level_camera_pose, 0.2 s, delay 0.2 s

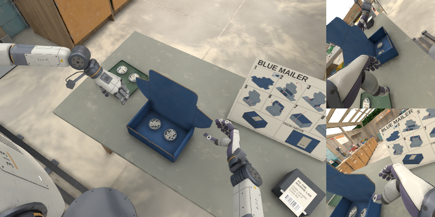R 186 740 353, -68 37 63, 68 0 73, 60, tips 15 9 124, 21 84 125, 4 84 125, -13 85 121, -27 87 109. L -214 761 513, 2 100 6, -91 0 43, 70, tips 15 -5 124, 21 -89 125, 4 -90 125, -12 -89 122, -27 -91 109. Base. Camera 1656, -1 86 52, 100 1 0
R546685338432537563568500573060t500500500i500500500m500500500r500500500l500500500 L447690378502600506409500543070t500500500i500500500m500500500r500500500l500500500 B500500500

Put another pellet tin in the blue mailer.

R547685338432537563568500573060t501501500 L450697401501600505406499535070t500501500l500499500
